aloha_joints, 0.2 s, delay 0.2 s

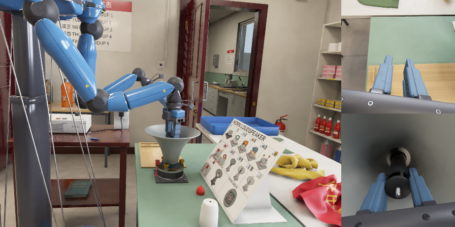R joints -24 26 84 0 -109 158, 541 -11 186, 0 1 -100, 72 -69 0, 38. L joints 25 -12 135 10 -79 160, 462 352 276, 70 14 -70, 9 -99 -11, 22. Torso joints 747. Base. Camera 641 -1115 493, -10 98 -18, 99 11 5
[0.437, -0.206, 2.359, 0.175, -1.372, 2.788, 0.23, -0.416, 0.448, 1.458, 0.004, -1.901, 2.755, 0.40, 0.747, 0.000, 0.000, 0.000]

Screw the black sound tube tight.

[0.436, -0.207, 2.359, 0.175, -1.370, 2.789, 0.23, -0.418, 0.448, 1.456, -0.004, -1.898, 2.796, 0.51, 0.747, 0.000, 0.000, 0.000]
